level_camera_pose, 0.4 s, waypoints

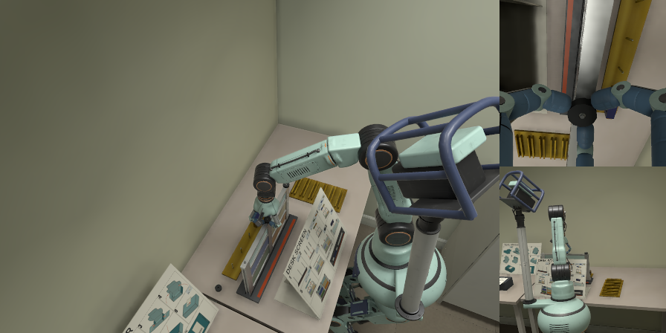R -11 1020 691, -1 100 1, -66 -1 75, 26, tips 0 -21 131, 19 7 131, -17 13 131. Base. Camera 1266, -6 72 69, 100 8 0
R497755423499600501434499575026t500500500i500500500m500500500 B500500500

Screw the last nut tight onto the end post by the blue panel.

R497755423499600500435499576038t500494501i505507501m494501501
